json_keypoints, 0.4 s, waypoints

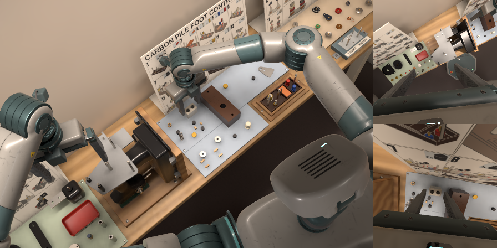R 598 108 59, 0 0 -100, 36 -93 0, 58. L 361 451 400, 0 0 -100, 0 -100 0, 128. Base. Camera -54 238 1260, 44 -7 -90, -33 -94 -9
{"right": {"points": [598.4, 107.9, 179.0, 584.6, 144.1, 59.0, 612.3, 71.7, 59.0]}, "left": {"points": [361.6, 451.3, 519.9, 361.4, 377.0, 400.1, 361.2, 525.0, 399.8]}, "base": [0.0, 0.0, 0.000]}

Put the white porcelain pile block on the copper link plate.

{"right": {"points": [599.6, 107.6, 146.9, 586.0, 143.8, 26.9, 613.0, 71.2, 26.9]}, "left": {"points": [361.4, 450.9, 520.0, 361.4, 376.8, 400.1, 361.2, 524.8, 400.0]}, "base": [-0.1, 0.0, 0.000]}
